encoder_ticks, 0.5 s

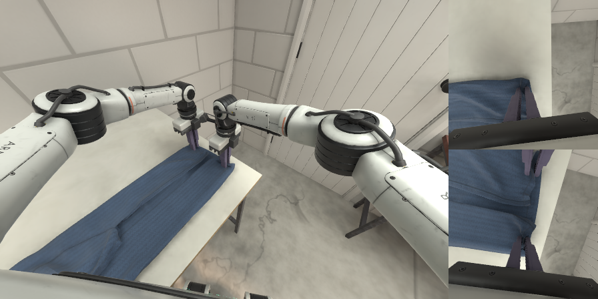R joints 88 -12 -109 42 -77 76 -9, 542 62 16, 0 0 -100, 88 -47 0, 10. L joints 88 19 -108 46 102 -76 -93, 620 217 16, 0 0 -100, 88 -48 0, 11. Torso joints 333. Base. Head 8 46. Camera 149 11 503, 69 10 -72, 14 -99 0
3051,1913,809,2525,1170,2918,1944,10,3055,2266,823,2570,3207,1182,990,11,333,0,0,2048,2140,2569

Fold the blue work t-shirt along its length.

3049,1913,807,2531,1168,2914,1949,8,3053,2269,820,2578,3201,1187,996,6,332,0,0,2048,2141,2569
